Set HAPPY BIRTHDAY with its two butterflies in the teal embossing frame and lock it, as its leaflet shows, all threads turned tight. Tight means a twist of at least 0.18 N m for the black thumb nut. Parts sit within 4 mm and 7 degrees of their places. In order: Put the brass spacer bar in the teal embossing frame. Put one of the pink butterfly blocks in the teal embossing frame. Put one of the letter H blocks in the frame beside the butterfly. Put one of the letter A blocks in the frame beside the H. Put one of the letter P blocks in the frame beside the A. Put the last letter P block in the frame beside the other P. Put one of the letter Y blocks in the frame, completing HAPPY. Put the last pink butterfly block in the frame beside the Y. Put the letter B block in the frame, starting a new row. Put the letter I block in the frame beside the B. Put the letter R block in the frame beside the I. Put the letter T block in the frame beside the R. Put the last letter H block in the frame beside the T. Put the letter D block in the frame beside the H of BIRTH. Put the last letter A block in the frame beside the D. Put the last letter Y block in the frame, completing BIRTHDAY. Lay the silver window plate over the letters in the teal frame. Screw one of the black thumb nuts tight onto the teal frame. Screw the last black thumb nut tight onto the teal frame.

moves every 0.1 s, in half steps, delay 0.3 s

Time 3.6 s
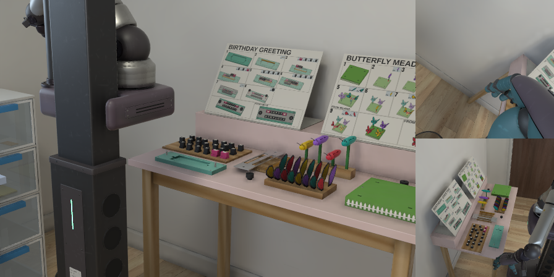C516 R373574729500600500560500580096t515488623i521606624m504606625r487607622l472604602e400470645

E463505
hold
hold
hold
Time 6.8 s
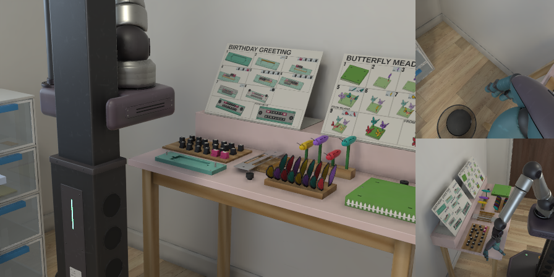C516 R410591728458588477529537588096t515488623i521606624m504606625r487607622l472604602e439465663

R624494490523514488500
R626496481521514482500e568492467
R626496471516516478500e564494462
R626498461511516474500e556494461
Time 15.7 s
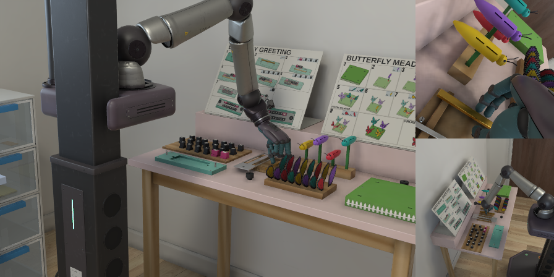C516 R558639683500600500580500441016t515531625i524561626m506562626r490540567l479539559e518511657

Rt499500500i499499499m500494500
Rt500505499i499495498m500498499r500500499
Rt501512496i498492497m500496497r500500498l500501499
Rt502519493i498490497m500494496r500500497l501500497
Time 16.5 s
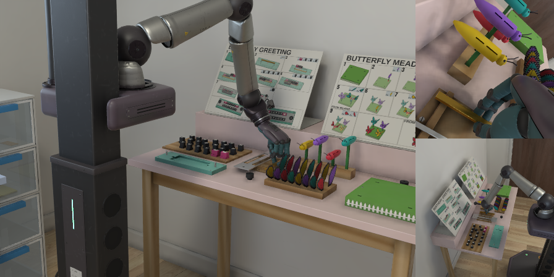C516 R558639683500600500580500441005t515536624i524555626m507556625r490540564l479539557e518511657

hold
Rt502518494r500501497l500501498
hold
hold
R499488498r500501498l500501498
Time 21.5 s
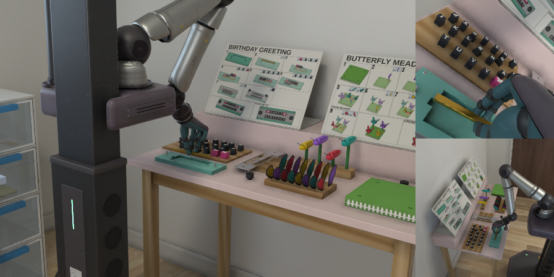C516 R486633690500600501560499580005t516535624i525554626m506556625r490543556l478542551e507502666

R495520494519500488500
R496516495511500492500
R498514497506500495500
R497508500
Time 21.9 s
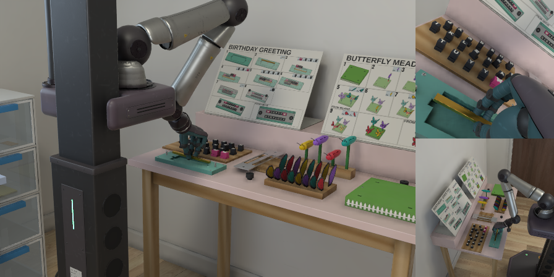C516 R485637690504598517561484578005t516535624i525554626m506556625r490543556l478542551e515517665

R496506501
R496502501
R494502499
R495500496
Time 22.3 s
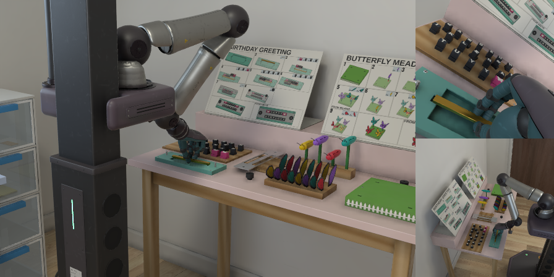C516 R485640690507597522560478577005t516535624i525554626m506556625r490543556l478542551e516525666

R492500493
R494500492497500502500
R497502492492500506500
R502502499486500511500
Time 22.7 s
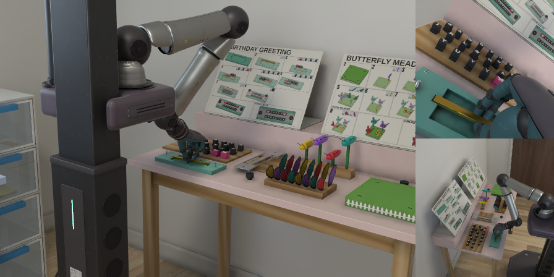C516 R485640690507597522560478577004t515536624i525555626m506556625r490543556l478542551e516525667

R504502502479500516500
R505502504478500517500t503517494i496487495
R505500504481500514500t502513496i497490496m499494497
Rt500504499i499497499m500498499
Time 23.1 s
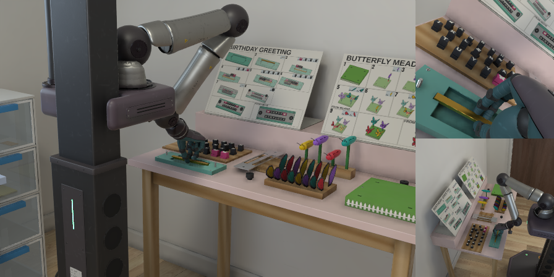C516 R484640689505598519561482577004t516537624i525556626m506557625r490543556l478542551e516523666

R501500502494500505500t500499500i500501500m500501500
R500500500t500498499i500504500m500504500
Rt500496500i500505500m500506500
Rt500494500i500510499m500507500r500499502l500498504
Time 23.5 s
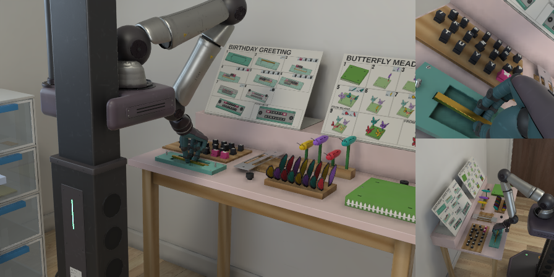C516 R485640690497600508562496579005t516535624i525555626m506556625r490543556l478542551e514514665

Rt499496501m500506501r500498506l500499503
Rt499499500i499504499r500499504l501498505
Ri499499500m500502501l501499503
Rt500504500m500499500r500499505l501499505
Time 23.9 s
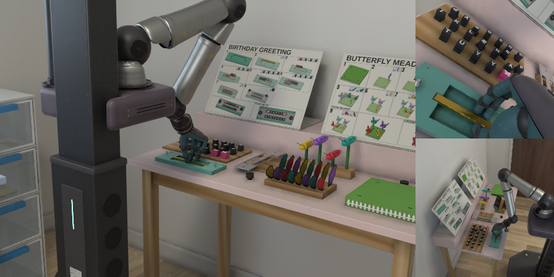C516 R485641690496600506562498578013t516532624i525560626m506561625r490543556l478542551e514513665

Rt500509498i499496499m500497499r500499503l500500502
Rt501515496i499493498m500494498r500500499l500501499
Rt501511496l501501497
Rt500494501i500502501m500503501r500500502l500500502
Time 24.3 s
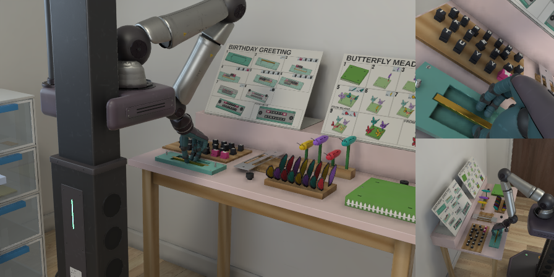C516 R485640690496600506562497579019t515530624i524565625m506563625r490541561l479539556e514513665

Rt499491502m500505502r500499503l501499503
R500494500t499491502r500499503l500499503
R499484498r500500502
R499472498
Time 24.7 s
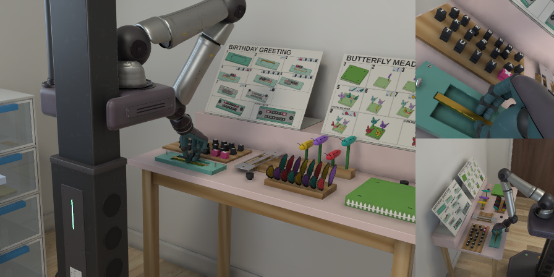C516 R485641690496600506562498579008t515536623i523559624m506559624r490541562l479540556e514513665

R499456498t500502500
R499452496
R500454497
R500468497
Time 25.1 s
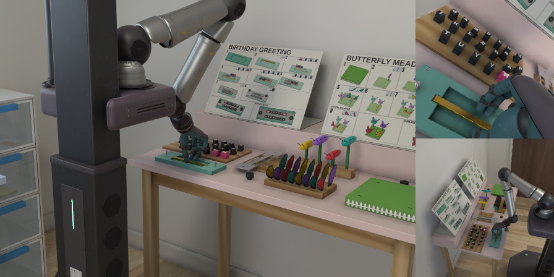C516 R485639690496600506562497579020t514528625i523563625m506564625r490540566l478539559e513511665

hold
R499492498
hold
hold
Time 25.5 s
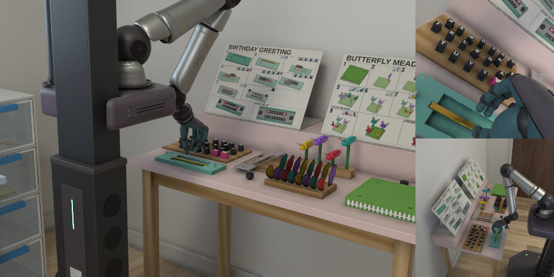C516 R485631690496600507562497579018t515530625i523563625m506564625r490540566l478539559e511502662

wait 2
Rt500496501i500507502m500496497
Rt500483502i498518503m499485485
Rt500472501i497532501m499482469
Rt500465497i495533497m500486459
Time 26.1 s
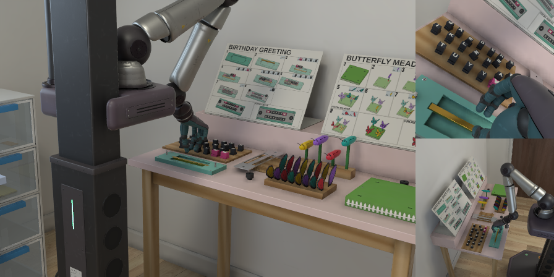C516 R485630690496600507562497579018t515530625i523563625m506564625r490540566l478539559e510501662

Rt501475496i495523495m501495468
Rt501485497i495510497m501500484
Rm500501494
hold
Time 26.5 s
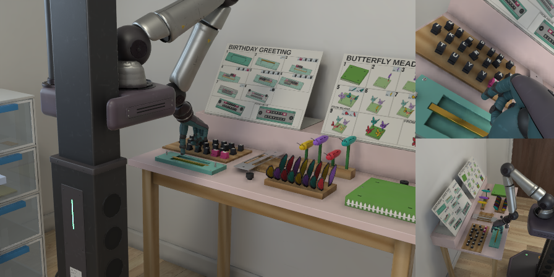C516 R485630690496600507562497579044t514508627i521590628m505545600r490540566l478539559e510501662

hold
R512498509500498500500t500506502i500495502
R527498522499498498500t500512502i500489502
R552498546498496497500i500486501
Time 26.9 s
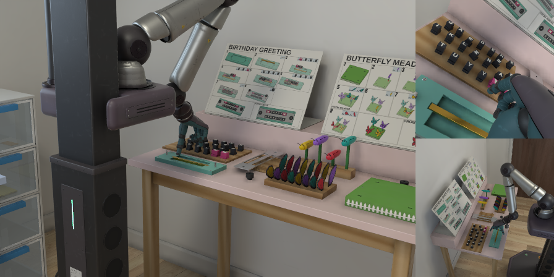C516 R485630690496600506562497579072t515487623i515605624m506544575r490540566l478539559e510501662

R571496565494496495500t500511500i500488500e482468496
R583496578494494495500t500509499i500490499e478468501
R584494579494494495500t500509499i500489500e478474507
R572494566495494496500t500511500i500488500e480484510
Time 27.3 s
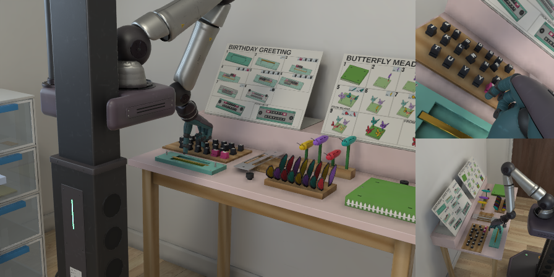C516 R489631693496600506561498579056t516498625i515594626m506544575r490540566l478539559e509499662

R553494548495496496500t500512500i500488500e486490508
R530496527t500511500i500488500e492496506
Rt500509500i500488500e496500505
Rt500509500i500495500
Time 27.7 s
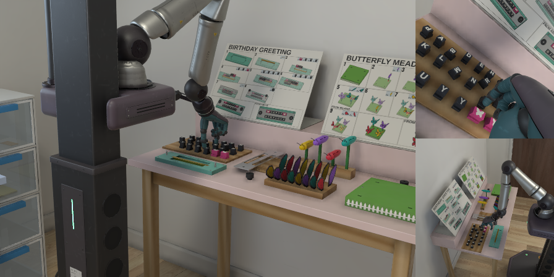C516 R503630707499600501558499581034t515512624i515578625m506544575r490540566l478539559e506495662

Rt500509500i500496500
Rt500503499i500494499m500500499r500500499
Rt499503500i499498500r500500499
Rt500504499i500496499
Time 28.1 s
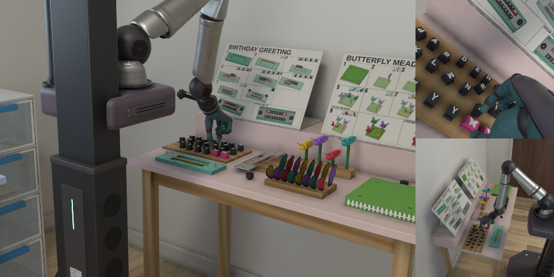C516 R506630709500600500557500582017t515523625i516566626m506544575r490540566l478539559e505494663

Rt500502500i500502500r500500501
Rm500500501
R499506498
R500522497502502499500
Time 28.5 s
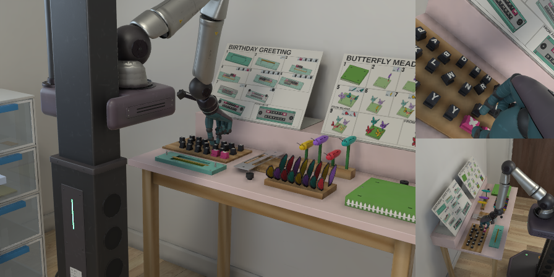C516 R506630709500600500557500582008t515529624i515562625m506544574r490540565l478539559e505494663

R500532497
R500536497
R500530497500502500500t500504500i500496500
R499522498
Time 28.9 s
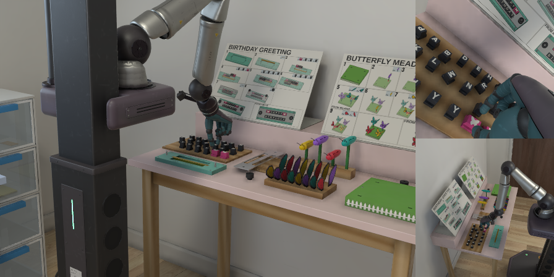C516 R506632709500600501558499582010t515529624i516564625m506544575r490540566l478539559e505495663

R500512500t500504500i500496500
R499506498t500503500i500496500
Rt499503500i500496500
Rt500501499i500498499m500500499r500500499
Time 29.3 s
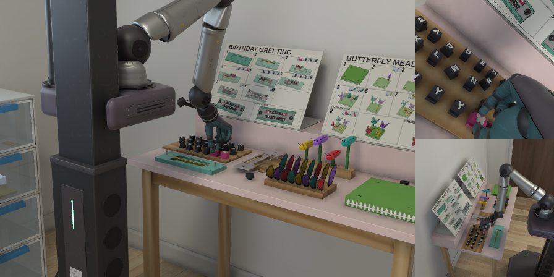C516 R506637709500600501559499581005t515533624i516561625m506544575r490540566l478539559e507501665

Rt501505498i501495498m500500498r500500498l500500499
Rt501510497i502491497m500500497r500500497l501500497
Rt501511497i502491497m500500497r500500497
R499492498i501491497m500500497r500500497l501501497
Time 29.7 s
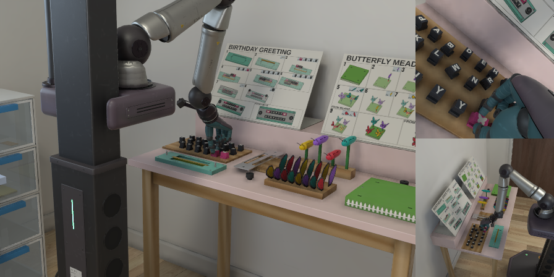C516 R506637709500600501559499581003t515533624i516559625m506544574r490540566l478539559e508501666

R499482498m500500497r500500497
R499470498m500500497r500500497l501501498
R496462498i502490497m500500497r500500497l500500498
R482462493502502499500
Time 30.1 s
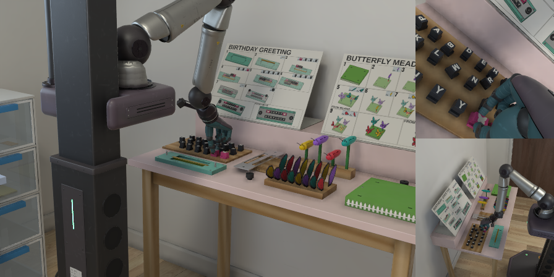C516 R506637709500600501559499581002t515534624i516559625m506544571r490540562l479540556e508501666

R459468485505502496500m500500497r500501497l500500498
R422482476508502494500
R392494466511502492500m500500497l500501498
R377504462513502490500
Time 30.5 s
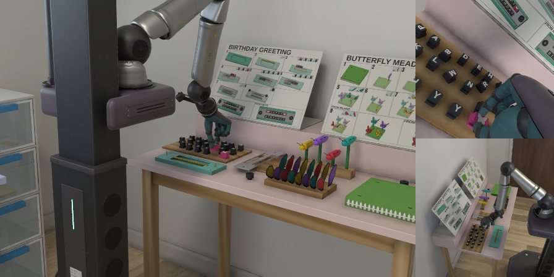C516 R505631709501600501559499581002t515534624i516559625m506544567r490540559l479540554e505496664

R380506462513504490500m500501497r499501499l500501499e481564564
R402506468511502492500
R429504475508502494500
R459502485r500502499l500501500
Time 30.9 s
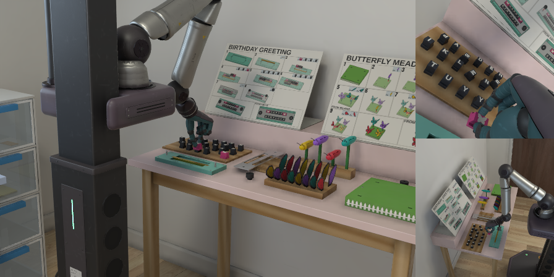C516 R488630704505600507560491580002t515534624i517559625m506545564r490541557l478541551e502498670

hold
R495500496
hold
hold
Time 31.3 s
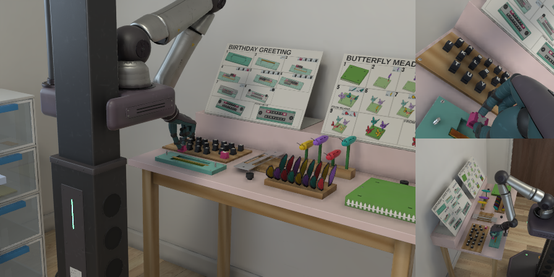C516 R477631701509599511560486578003t515534624i517559625m506546562r490542556l478542551e499507678

R502512496502502503500
R503522498504502505500
R503528498
R502524499
R500518497
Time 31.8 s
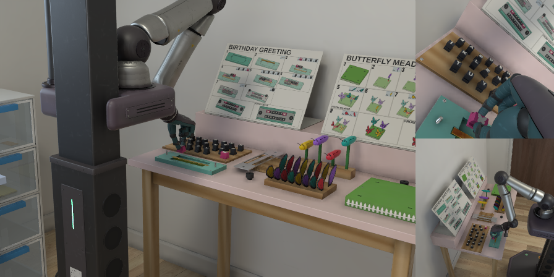C516 R476632701508599512561486578003t515534624i517559625m506546562r490543556l478542551e499507679

R499512496
R499508496t502510497
R496506495
R499506498495502504500
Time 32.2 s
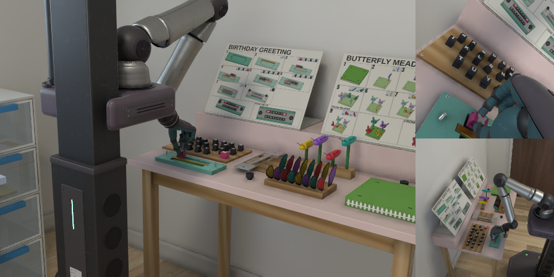C516 R477636701507599513561486578003t515534624i517559625m506546562r490543556l478542551e501513680

R501508502489502508500
R502510506486500511500
R502510506484500512500
R501510504i500493498
